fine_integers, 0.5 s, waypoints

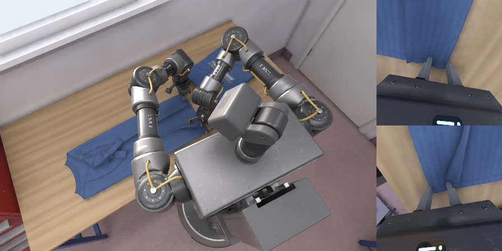R 325 -45 18, 1 0 -100, 100 10 1, 35. L 557 -23 16, 0 0 -100, 99 11 0, 35. Base. Camera -38 202 1021, 38 -16 -91, -43 -90 -2
32474,-4469,1797,21059,23248,42,3464,55666,-2348,1619,-20998,-23363,54,3453,0,0,0

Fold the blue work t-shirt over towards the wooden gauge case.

32828,-4460,1570,21071,23262,20,2409,55312,-2393,1209,-21020,-23304,53,2485,-17,0,1
